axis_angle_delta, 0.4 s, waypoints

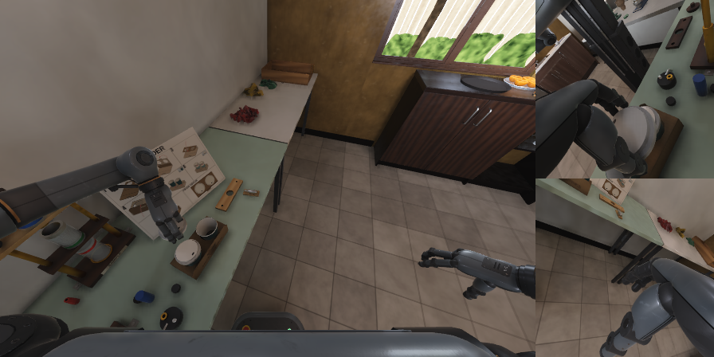R 252 -493 977, 1 1 -100, 77 64 2, 92, tips 17 -7 124, 29 101 124, 6 101 124, -13 40 67. L 397 310 995, -2 -1 -100, 81 59 -2, 80, tips 17 1 124, 28 -97 126, 6 -94 125, -14 -42 57. Base. Head 0 49. Camera 134 1 1529, 66 0 -75, 0 -100 0

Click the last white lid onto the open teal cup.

right position: -0.2 0.1 0.0; rotation: 0.40 -0.92 -0.03 0.5; thumb: 0.0 -0.1 0.0; index: 0.0 0.0 0.0; middle: 0.0 0.0 0.0; ring: 0.0 0.0 -0.1
left position: -0.4 0.1 0.2; rotation: 0.06 -0.49 0.87 0.5; gripper: 6.5; thumb: 0.0 -0.6 0.1; index: 0.0 0.0 0.0; middle: 0.0 0.6 0.0; ring: 0.0 0.1 0.1
base: 4.2 -0.1 -3.8
